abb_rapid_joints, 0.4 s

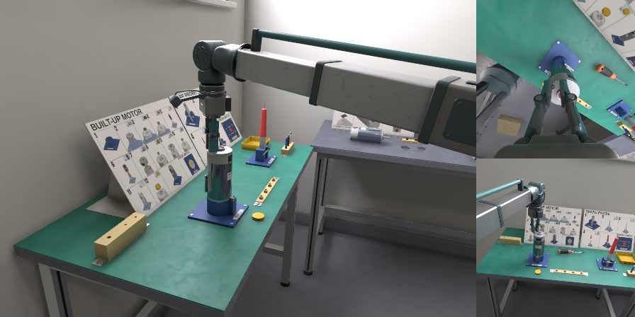R joints 20 96 179 179 0 -96 119, 815 -280 218, 1 0 -100, 66 -75 0, 15. Torso joints 651. Base. Camera 452 498 500, 32 -88 -35, -93 -35 2
MoveAbsJ [20.2,95.9,178.6,178.6,0.1,-95.6,118.7], vmax, fine, tool0;
g_MoveTo 14.6;
Set_torso [650.8];
Set_base [0.0,0.0,0.0];

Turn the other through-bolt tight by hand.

MoveAbsJ [21.0,96.2,180.2,180.2,0.2,-95.9,99.5], vmax, fine, tool0;
g_MoveTo 14.8;
Set_base [-0.1,0.0,0.0];
